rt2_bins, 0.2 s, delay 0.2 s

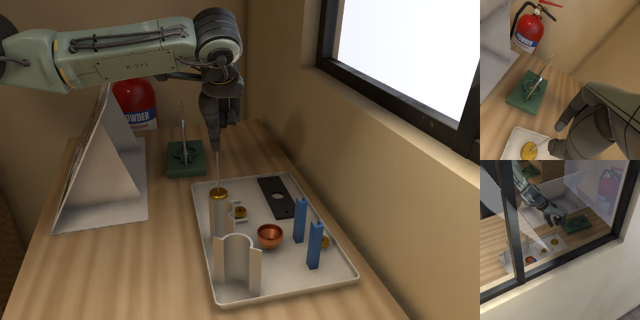R 711 59 951, 0 0 -100, 28 96 0, 5, tips 20 38 148, 21 73 149, 8 52 90, -13 48 80. Camera 590 -630 1289, 21 85 -49, 97 -24 0

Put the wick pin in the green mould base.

0 128 128 117 128 128 128 240 128 128 128 128 128 128 128 128 128 128 128 128
